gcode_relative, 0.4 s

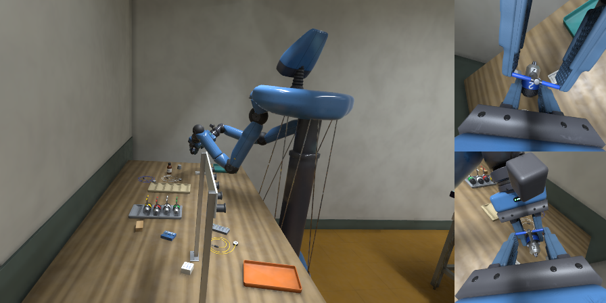R 491 406 230, -20 85 -48, 78 44 44, 53. L 497 445 180, 59 -12 -80, -72 -52 -46, 34. Base. Camera -1167 1093 664, 85 -47 -25, -46 -88 10

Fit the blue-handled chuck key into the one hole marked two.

T1 G91 G1 X-0.9 Y-0.5 Z-0.1 A1.3 B0.2 C-2.7 S43.0
T2 G91 G1 X0.0 Y0.0 Z0.0 A0.0 B0.0 C0.0 S22.5
